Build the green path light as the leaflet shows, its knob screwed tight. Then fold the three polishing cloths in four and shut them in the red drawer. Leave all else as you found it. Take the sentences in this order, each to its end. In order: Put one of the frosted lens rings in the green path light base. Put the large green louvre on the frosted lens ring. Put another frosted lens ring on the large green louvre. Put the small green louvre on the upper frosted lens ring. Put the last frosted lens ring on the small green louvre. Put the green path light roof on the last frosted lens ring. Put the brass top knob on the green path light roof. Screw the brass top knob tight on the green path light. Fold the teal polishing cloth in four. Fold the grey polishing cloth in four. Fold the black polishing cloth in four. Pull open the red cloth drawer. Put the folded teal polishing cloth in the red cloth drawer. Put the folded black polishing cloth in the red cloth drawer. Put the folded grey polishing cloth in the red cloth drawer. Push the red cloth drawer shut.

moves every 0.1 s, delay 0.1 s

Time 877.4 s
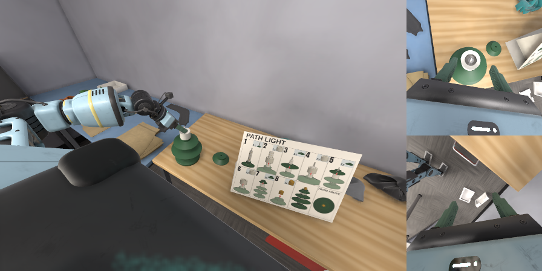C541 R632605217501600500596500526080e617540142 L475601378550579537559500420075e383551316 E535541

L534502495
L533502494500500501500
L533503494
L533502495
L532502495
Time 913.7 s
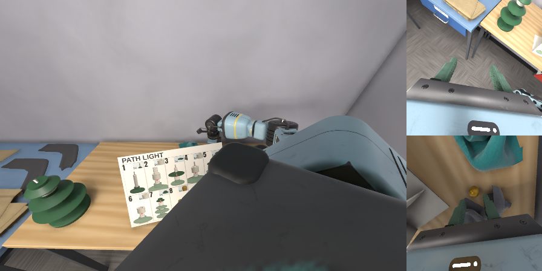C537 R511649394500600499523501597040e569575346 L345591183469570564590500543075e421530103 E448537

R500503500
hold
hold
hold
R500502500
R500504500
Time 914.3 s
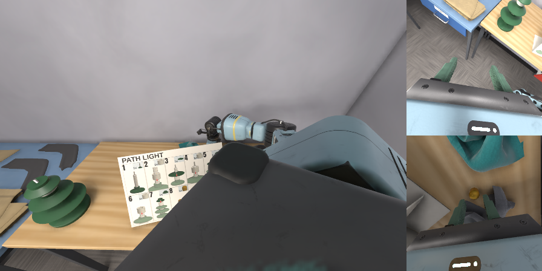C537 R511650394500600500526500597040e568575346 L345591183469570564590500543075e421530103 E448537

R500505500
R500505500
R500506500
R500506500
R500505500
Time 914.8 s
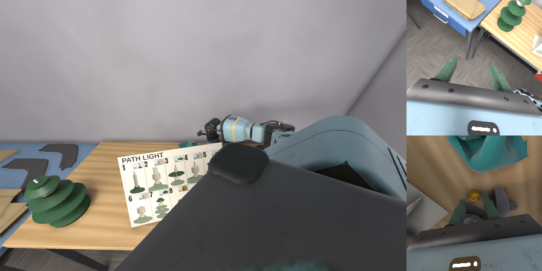C537 R511653394500600499526501597040e568577346 L345591183469571564590500543075e421530103 E448537

R500505500501500500500
R500505500
R500505500
R500506501
R499506500
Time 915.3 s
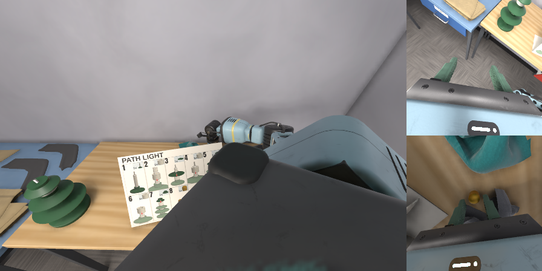C537 R511656394500600500526500597040e567578345 L345591183469570564590500543075e421530103 E448537

R499505500500499500500
R500505500
R500505500
R500506500
R500504500
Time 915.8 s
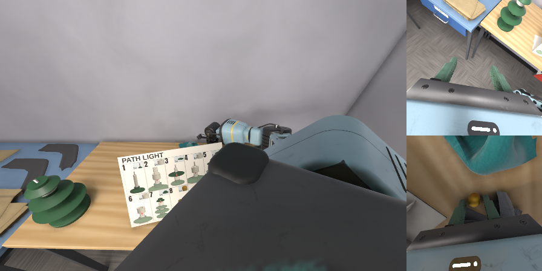C537 R511659394500600500525500597040e566579345 L345591183469570564590500543075e421530103 E448537

R500502500
hold
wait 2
R500500500500500500494
hold
R500500500500500500494
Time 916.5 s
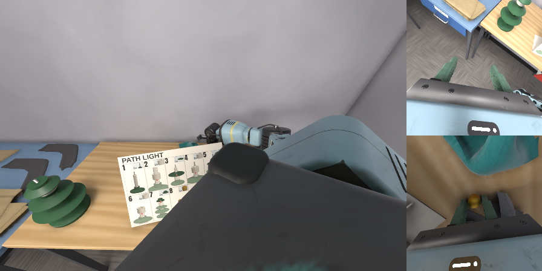C537 R511659394500600500525500597034e566580345 L345591183469570564590500543075e421530103 E448537

hold
R500500500500500500494
hold
R500500500500500500494
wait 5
R500492500
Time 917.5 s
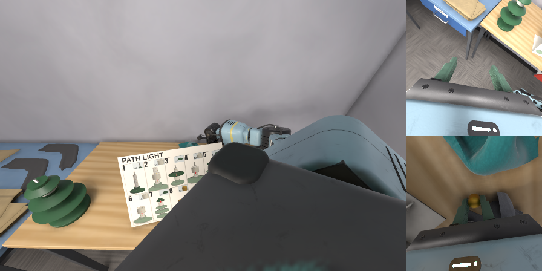C537 R511659394500600500525500597027e566580345 L345591183469570564590500543075e421530103 E448537

R500484500
R500479500
R500480500
R500480500
R501480500
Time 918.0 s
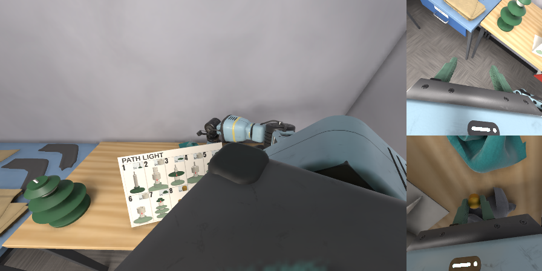C537 R511650394500600500525500597027e569575346 L345591183469570564590500543075e421530103 E448537

R505475498
R510470496
R513468494
R513468494
R513468495
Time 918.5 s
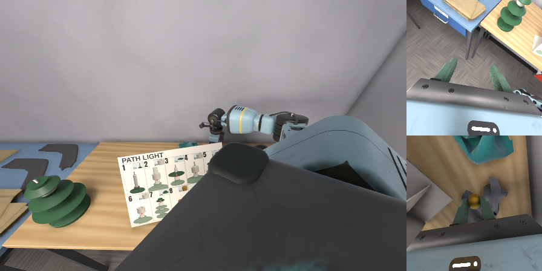C537 R516634392500600501525499597027e576565345 L345591183469570564590500543075e421530103 E448537

R514469494
R519470489
R525472484500499500500
R528472481500498500500
R528472480499497500500e521454482
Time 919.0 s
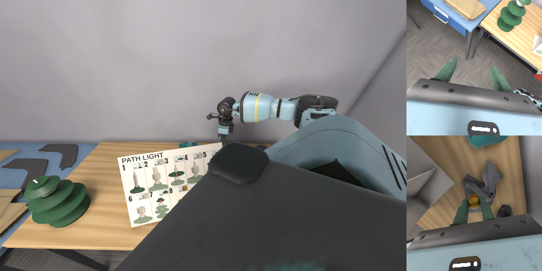C537 R528618385500600501524499597027e588544340 L345591183469570564590500543075e421530103 E448537

R528472481e519457479
R528473482499498500500e518459476
R528472482500498500500e517461473
R528473481500498500500e516466471
R528473481500497500500
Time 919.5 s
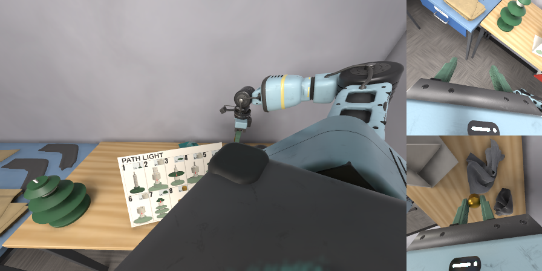C537 R543603375500600501520499598027e598523326 L345591183469570564590500543075e421530103 E448537

R526474482
R516484489499499500500
hold
hold
hold
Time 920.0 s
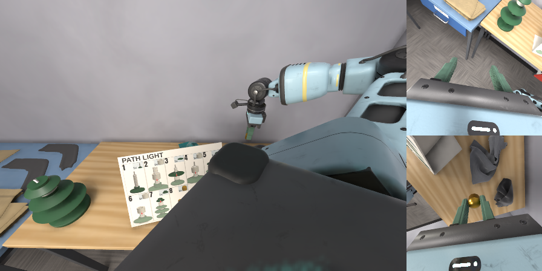C537 R550596370500600500517500599027e601516318 L345591183469571564590500543075e421530103 E448537

hold
hold
hold
R500500500 B501503498
B503506496
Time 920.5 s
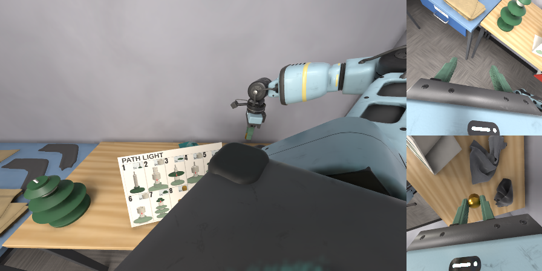C537 R550596370500600500517500599027e601516318 L345591183469571564590500543075e421530102 E448537

B504509493
B505511491
B506514489
B507517487
B509520485
